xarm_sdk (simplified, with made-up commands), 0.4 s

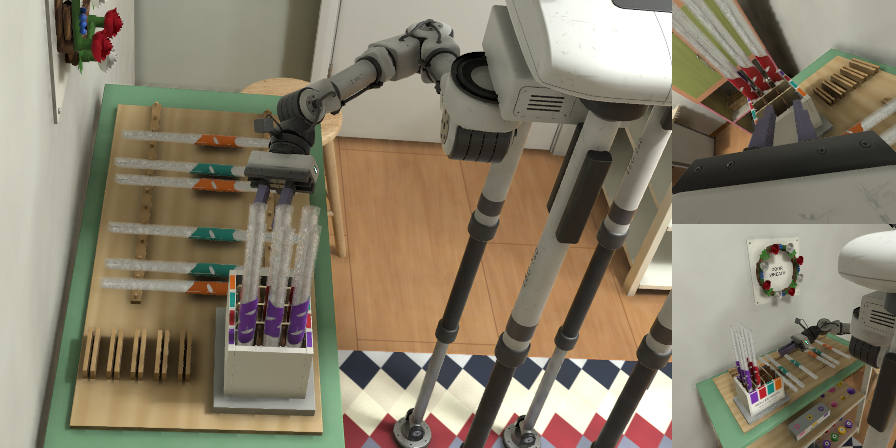R 575 101 204, 25 91 -34, 90 -35 -26, 26. Base. Camera 688 1304 1366, -13 -71 -69, -99 6 13
arm.set_servo_cartesian([574.8, 101.2, 204.2, -142.9, -64.7, 34.6])
arm.set_gripper_position(202)
base.move(0.0, 0.0, 0.0)

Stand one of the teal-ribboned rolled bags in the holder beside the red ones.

arm.set_servo_cartesian([600.7, 57.5, 188.5, -149.1, -50.1, 28.9])
arm.set_gripper_position(206)
base.move(-0.1, -0.1, 0.0)
